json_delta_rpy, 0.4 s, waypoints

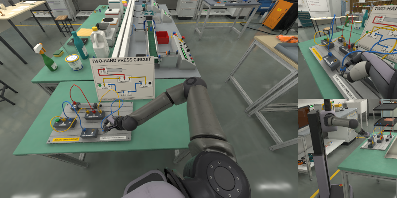R 438 73 100, -5 70 -71, 99 -3 -10, 3, tips 14 26 104, 14 47 106, 5 38 53, -8 36 47. Base. Camera 119 -35 668, 56 -27 -79, -44 -90 0

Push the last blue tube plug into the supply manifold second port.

{"arm": {"position": {"x": 52.0, "y": 56.6, "z": -2.0}, "rotation": {"roll": 12.5, "pitch": -5.4, "yaw": -1.3}, "grip": 0.00, "thumb": {"thumb_x": 2.2, "thumb_y": 25.6, "thumb_z": -11.0}, "index": {"index_x": 5.0, "index_y": -27.0, "index_z": -14.0}, "middle": {"middle_x": 0.0, "middle_y": 0.0, "middle_z": -0.1}, "ring": {"ring_x": 0.1, "ring_y": -0.7, "ring_z": 0.6}}, "base": {"forward": 0.1, "left": 0.0, "turn_left": 0.0}}
